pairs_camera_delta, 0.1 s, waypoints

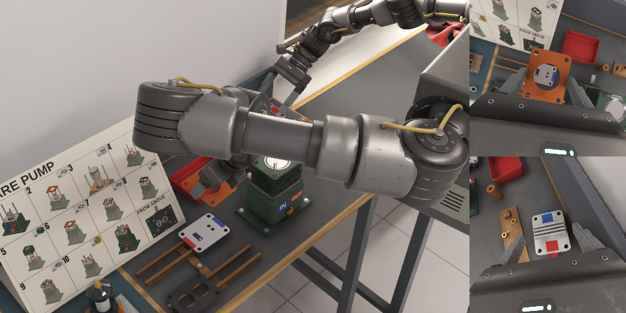R 110 -167 1758, -59 79 17, -57 -56 61, 94. L -53 58 1317, -38 41 83, 67 -49 56, 81. Camera 1128, 0 -74 -67

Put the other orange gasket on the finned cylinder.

R: position x=+0 y=-1 z=+1 rotation rx=+0.0 ry=+0.3 rz=+0.0 | L: position x=+79 y=-64 z=+8 rotation rx=-0.4 ry=+31.4 rz=+27.8 grip=-4
